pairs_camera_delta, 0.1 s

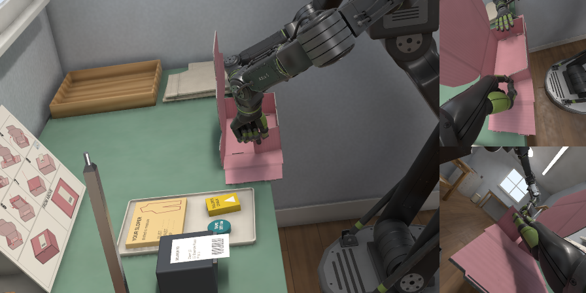R 100 -96 1969, 14 97 -19, 9 -21 -97, 30, tips 56 104 74, 26 145 95, 4 153 102, -18 145 98, -39 122 85. L 112 2 1629, 37 88 29, 34 16 -92, 0, tips 33 -78 95, 29 -110 122, 6 -40 64, -10 -38 59, -22 -38 54. Base. Camera 1598, -14 -88 -46

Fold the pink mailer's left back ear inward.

R: position x=+5 y=+8 z=+5 rotation rx=+1.6 ry=+0.7 rz=-1.5 grip=-1 index index_x=+2 index_y=-2 index_z=+3 middle middle_x=+0 middle_y=+0 middle_z=+0 ring ring_x=+0 ring_y=+1 ring_z=+0 little little_x=+0 little_y=-4 little_z=+4 | L: position x=+0 y=+0 z=+0 thumb thumb_x=-1 thumb_y=+0 thumb_z=+0 index index_x=+0 index_y=-1 index_z=-1 middle middle_x=+0 middle_y=+0 middle_z=+1 ring ring_x=+0 ring_y=+0 ring_z=+0 little little_x=+0 little_y=+0 little_z=+0 | base forward=+0 left=+0 turn_left=+0.0
